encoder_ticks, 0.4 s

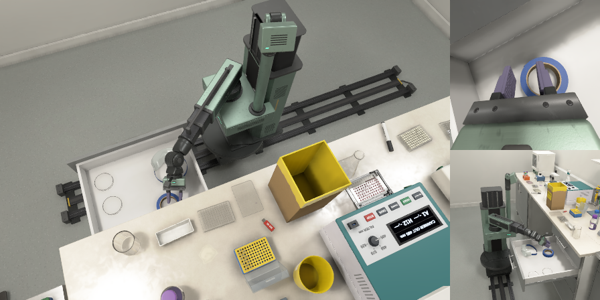R joints -40 59 59 35 -42 135, 509 473 86, 33 77 -54, 93 -38 3, 40. Torso joints 333. Base. Camera 471 908 1418, -18 -39 -90, -92 39 2
1595,59,59,2445,1575,3582,40,333,0,0,2048

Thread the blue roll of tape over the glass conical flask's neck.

1579,63,63,2410,1567,3639,40,331,0,0,2048
